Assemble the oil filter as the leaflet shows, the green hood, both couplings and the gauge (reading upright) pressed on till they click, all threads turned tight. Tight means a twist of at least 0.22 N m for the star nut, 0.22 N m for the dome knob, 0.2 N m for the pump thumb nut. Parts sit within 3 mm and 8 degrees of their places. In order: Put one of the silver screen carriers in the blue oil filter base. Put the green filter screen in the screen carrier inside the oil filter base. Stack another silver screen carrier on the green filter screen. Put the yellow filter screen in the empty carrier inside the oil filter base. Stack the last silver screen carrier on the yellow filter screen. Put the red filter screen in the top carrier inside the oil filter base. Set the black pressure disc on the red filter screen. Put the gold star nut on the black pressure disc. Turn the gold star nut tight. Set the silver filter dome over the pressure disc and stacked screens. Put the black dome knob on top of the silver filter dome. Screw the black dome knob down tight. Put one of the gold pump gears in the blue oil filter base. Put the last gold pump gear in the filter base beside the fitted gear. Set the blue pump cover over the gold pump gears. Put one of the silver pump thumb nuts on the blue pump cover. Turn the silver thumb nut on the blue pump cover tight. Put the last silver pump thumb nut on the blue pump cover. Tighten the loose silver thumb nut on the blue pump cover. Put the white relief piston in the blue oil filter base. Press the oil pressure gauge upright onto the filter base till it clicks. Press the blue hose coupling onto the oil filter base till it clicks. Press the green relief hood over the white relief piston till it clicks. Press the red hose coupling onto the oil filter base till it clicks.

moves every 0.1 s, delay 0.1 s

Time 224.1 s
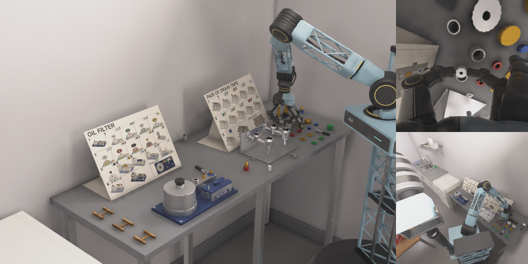C524 R615790928500600500597501477021t500475657i530607670m500519660r470606671e598644845

R481452465500466500500i500492504r500493504
R475461453500460499500i500495502r500493504
R471471447499457499500
R470478445499456499500i500496502
R472484447499456500500e518472466
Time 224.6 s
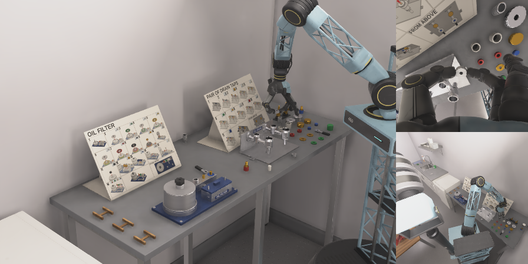C524 R603770907500600501591500541021t500475657i530598675m500519660r470598675e608621826

R472488448499456500500e517476470
R472491449499456500500
R473492451500456500500
R474493453500456500500
R474494453499456500500
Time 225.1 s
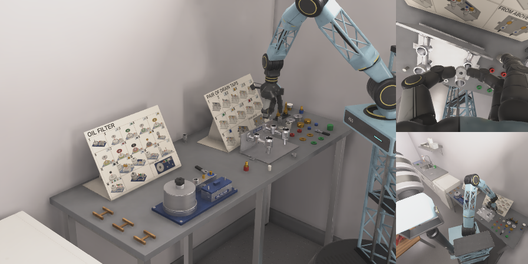C524 R589764881499600501534499594021t500475657i530595677m500519660r470597676e617608812

R475495454499456500500
R476496455499456500500
R476497456499456500500
R475498456499456500500
R476498456499456500500
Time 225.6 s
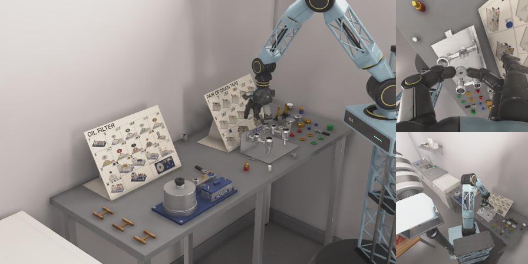C524 R576762858500600500456500590021t500475657i530595677m500519660r470597676e624602806

R476498456500456500500
R476498457500456501500
R476499457499456501500
R477499457499457500500e499501493
R477500457499457500500
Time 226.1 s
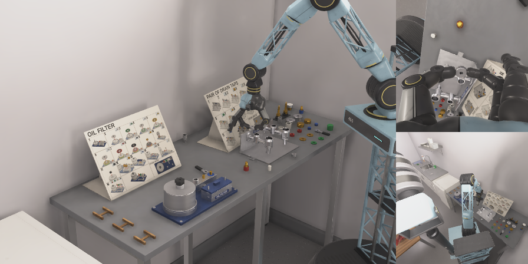C524 R564762836500600500405500531021t500475657i530595677m500519660r470597676e626601802

R476501456500456500500
R476501457500456500500
R476501456499456501500
R476501455499456501500
R475502455499456500500
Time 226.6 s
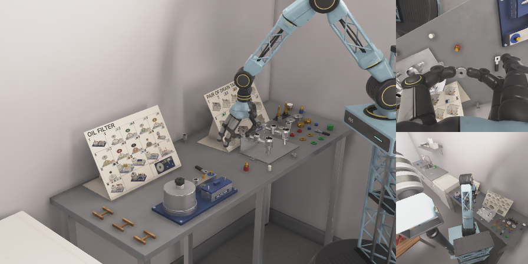C524 R551762813500600500411500454021t500475657i530595677m500519660r470597676e624603799

R474502454500456500500
R474503452500456501500
R474503451499456501500t500504499m500492496
R473503450499457500500
R472504449499457500500
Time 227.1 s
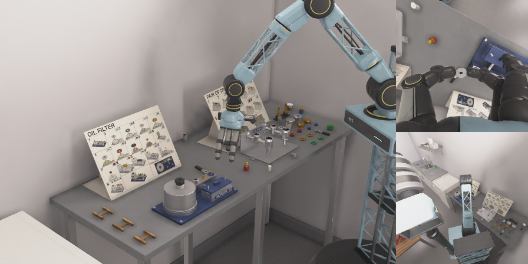C524 R538763788501600500471500404021t500475657i530595677m500519660r470597676e617609797

R470506446499456501500e480521489
R470508444499456501500e477525487
R469511443500457501500e475530487
R469515443500460501500e473535487
R472520450499465501500e474536486
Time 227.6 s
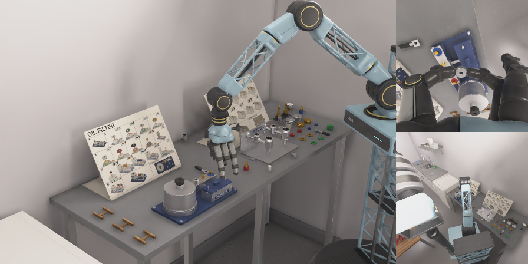C524 R523767760501600501547500412021t500475657i530595677m500519660r470597676e606621792

R479526461499471501500e476535488
R487528476499480501500
R495525489499491501500
R499517498
R500508501500500501500
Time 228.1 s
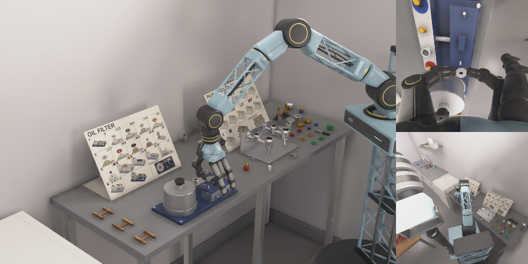C524 R515780746501600500576499435021t500475657i530595677m500519660r470597676e595637787

hold
hold
hold
hold
R499507501
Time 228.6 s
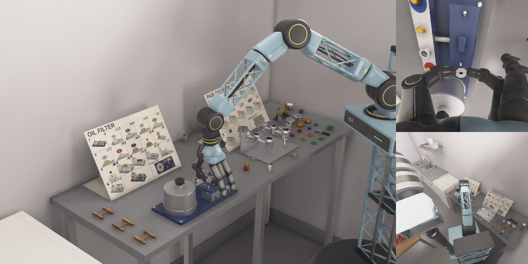C524 R515781746500600500576500435021t500475657i530595677m500519660r470597676e594638787

R498514502500500499500
R499517502
R499514501
R501508500
hold
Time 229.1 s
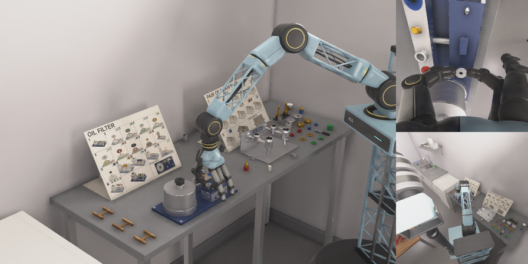C524 R514787746501600500576499435020t500475658i530595677m500519659r470597676e592642787

hold
R500499501
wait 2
Rt500503499m500494497
Rt500501500m500498499
Rt500499500m500501500
hold
Rt500499500
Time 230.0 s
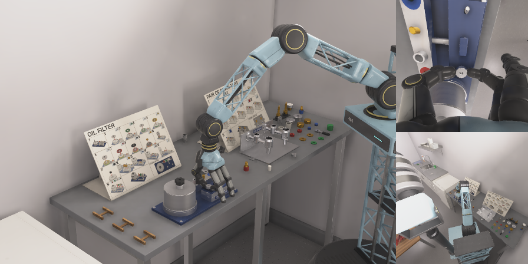C524 R514788746501600501576500435023t500475658i530595677m500521660r470597676e592643786

Rt500498500m500500499
Rt500496500m500503500
Rt500495500m500504500
Rt500497500m500504500
Rt500499500i500511494m500503500r500510494
Rt500501500i500517491r500516490
R500500500500500501500i500517490r500520487
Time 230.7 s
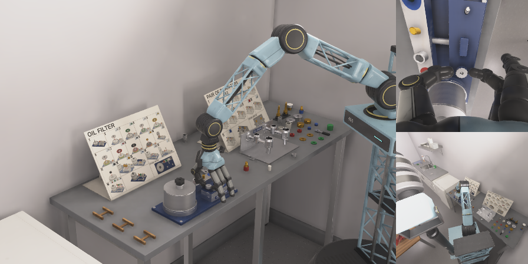C524 R514788747501600500576499435032t500470658i530596676m500525660r470599675e592643786

R500501501499500502500i500516489r500516489
R501501509i500513490r500513490
R501501517i500512491
R498500511r500505496
R494500498i500504497
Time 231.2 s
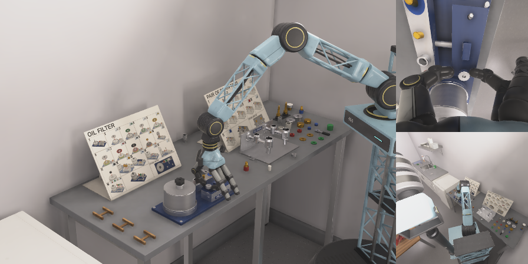C524 R514788750499600500576500435032t500471658i530621660m500526660r470622659e592641789

R490500490r500501499
R487500489
R484500493m500496499
R482500497m500494498r500503497
R484500502m500492498
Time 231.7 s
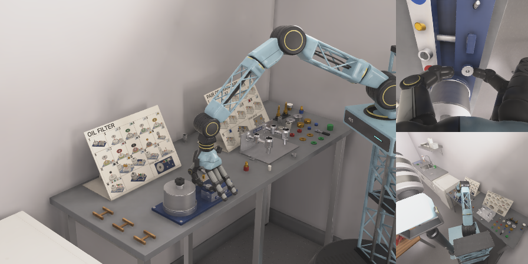C524 R510788747500600500576500435037t500471657i530624658m500532662r470622660e590645787

R489500502m500491497
R508500492m500490497
R526500481m500491497
R529499487
R518498501i500501499m500501500
